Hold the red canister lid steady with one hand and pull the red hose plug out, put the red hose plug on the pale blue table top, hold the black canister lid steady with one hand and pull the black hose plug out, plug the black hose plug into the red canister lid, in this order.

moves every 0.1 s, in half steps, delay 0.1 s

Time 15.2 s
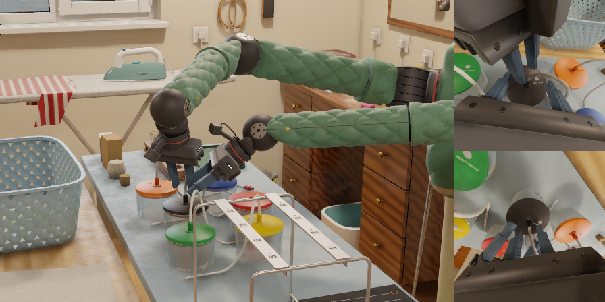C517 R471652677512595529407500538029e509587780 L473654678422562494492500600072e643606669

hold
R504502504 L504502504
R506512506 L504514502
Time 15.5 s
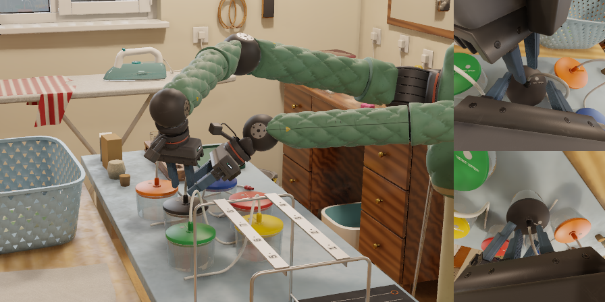C517 R471652676512595529407500538029e509587780 L473654678422562494492500600072e643606669

R506522508500500500496 L504524500e484534516
R506526508 L502528500e484532518
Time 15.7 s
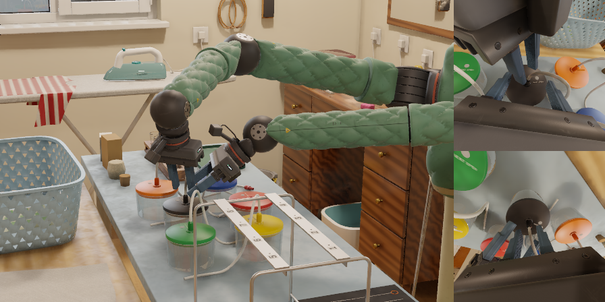C517 R471653677512595529407500538029e508588781 L473655679422562494492500600072e643607669

R506526510500500500496 L504524500e482536516
R506522510 L504520502
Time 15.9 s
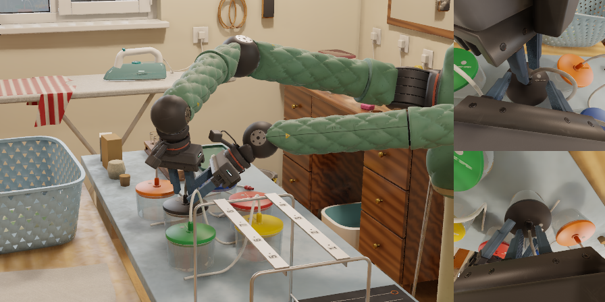C517 R471657678512595529407500538025e508589782 L473659678421562494492500600072e643608669

R506514506 L506516502
R504504502 L506516502
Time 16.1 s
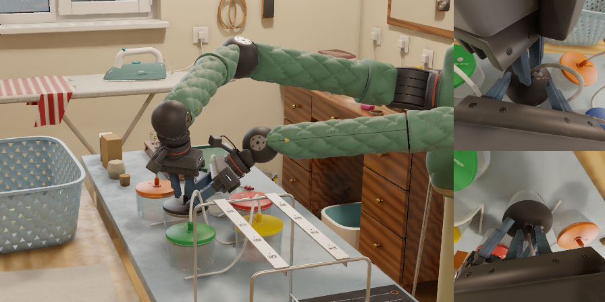C517 R471660679512595529407500538024e507590783 L473661678421562494492500600072e643609669

L504520500
hold
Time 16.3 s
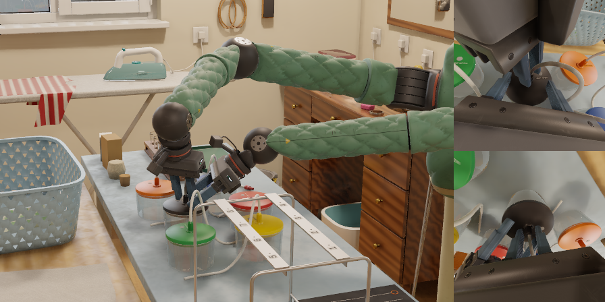C517 R472660679512595529407500538024e507591783 L474661679421561494492500600072e643610669

hold
hold
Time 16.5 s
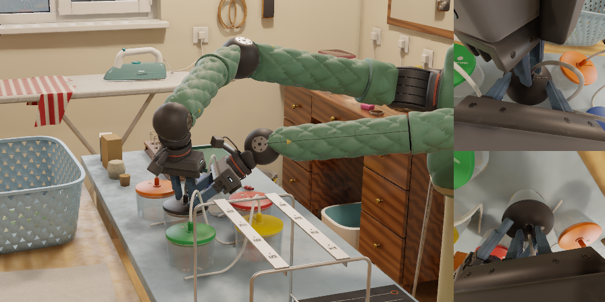C517 R472660679512595529407500538024e507591782 L474661678420560494492500600072e643610669

R502496500498500500476
hold
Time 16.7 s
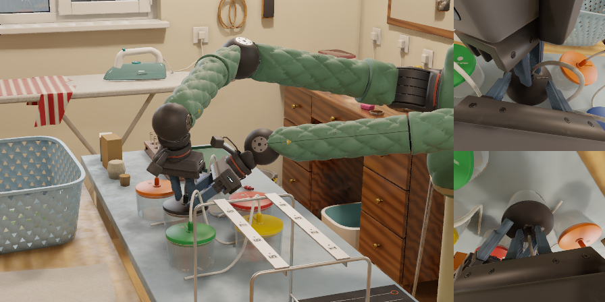C517 R472661679512595529407500538024e507591782 L474661678420560494492500600072e643610669

L502520502
hold
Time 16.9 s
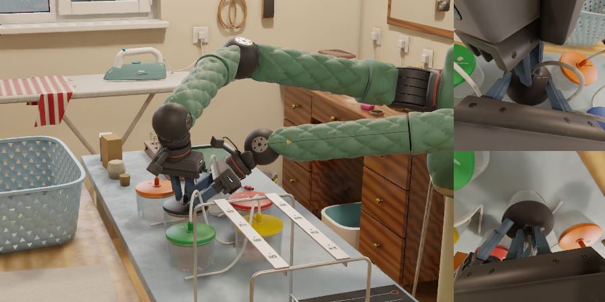C517 R472661679512595528407500538012e507591783 L474661678420560494492500600072e643611669

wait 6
R502496498
hold
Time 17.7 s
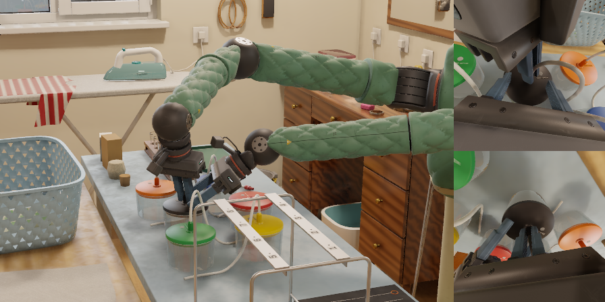C517 R472661679512595528407500538010e507591783 L474661678420560494492500600072e643611669

hold
R502488498e505498480
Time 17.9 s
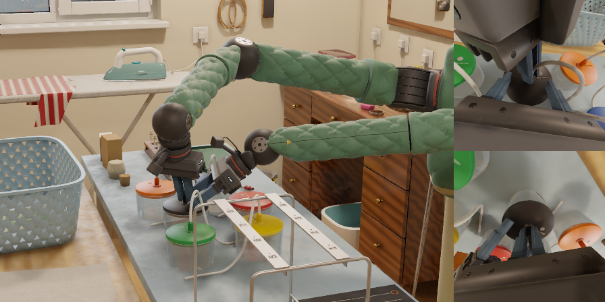C517 R472661679512595529407500538010e507591782 L474661678420560494492500600072e643611669

R502480498
R502472498
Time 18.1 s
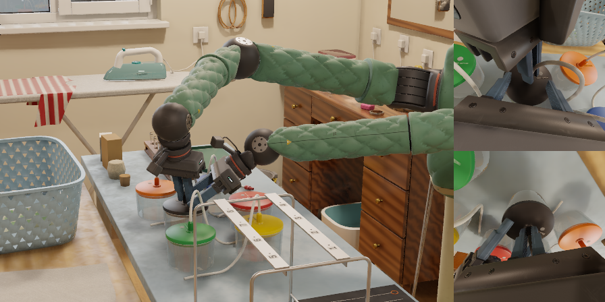C517 R472661679512595529407500538010e507591782 L474661678420560494492500600072e643611669

R502466498
R502466498
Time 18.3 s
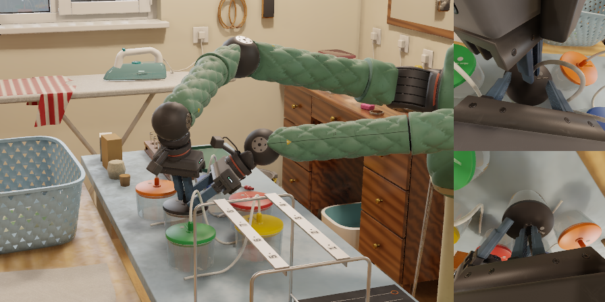C517 R472660679512595529407500538010e508590782 L474661678420560494492500600072e643610669

R504476500
R502488502
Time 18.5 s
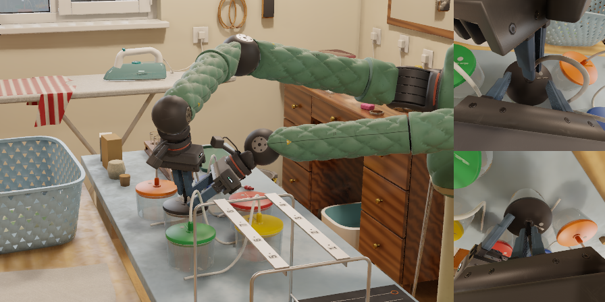C517 R472656678512595528407500538010e508588782 L474661678420560494492500600072e643610669

hold
hold
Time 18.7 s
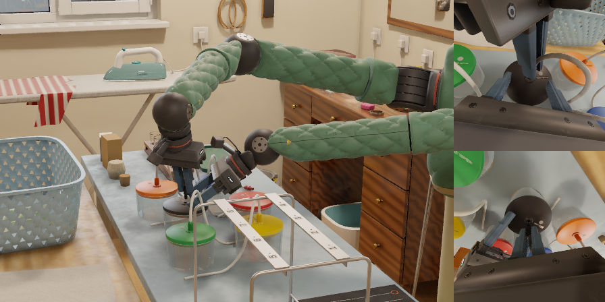C517 R472655679512595528407500538010e508588783 L474661678420560494492500600072e643610669

hold
R510484502502496500500 L502504502500496496500
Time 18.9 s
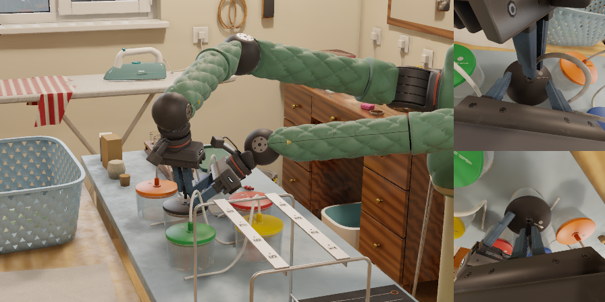C517 R472655679512595528407500538010e508588782 L474661678420560494492500600072e643610669

R522472505502492500500 L508488502500492498500
R548464511500488500500 L534472509498488504500
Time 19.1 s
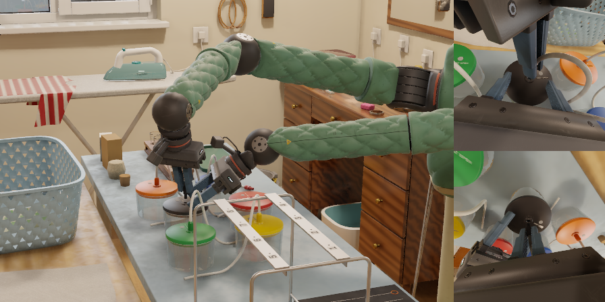C517 R472654679512595529407500537010e508588783 L474661678420560493491500600072e643610669

R574464518500484500500 L566458518498482508503e533446473
R593470522500482500500 L593462524498480508500e543454461
